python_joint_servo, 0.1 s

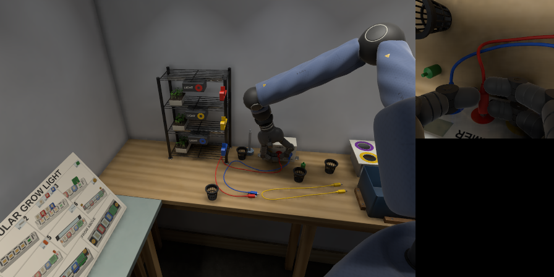R joints 123 21 -139 96 -74 25 97, 780 -283 39, -13 -33 -93, 56 76 -34, 6, tips 0 -17 157, 15 8 159, -15 14 160. Torso joints 577. Base. Camera -55 334 820, 79 -27 -55, -35 -94 -5
arm.servo_j([2.145, 0.361, -2.427, 1.684, -1.297, 0.442, 1.687])
arm.gripper.move(0.006)
arm.move_thumb(0.000, -0.017, 0.157)
arm.move_index(0.015, 0.008, 0.159)
arm.move_middle(-0.015, 0.014, 0.160)
torso.move(0.577)
base.move(0.000, 0.000, 0.000)

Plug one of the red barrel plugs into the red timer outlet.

arm.servo_j([2.142, 0.361, -2.427, 1.674, -1.301, 0.452, 1.690])
arm.gripper.move(0.024)
arm.move_thumb(0.000, -0.024, 0.159)
arm.move_index(0.015, 0.023, 0.160)
arm.move_middle(-0.015, 0.023, 0.160)
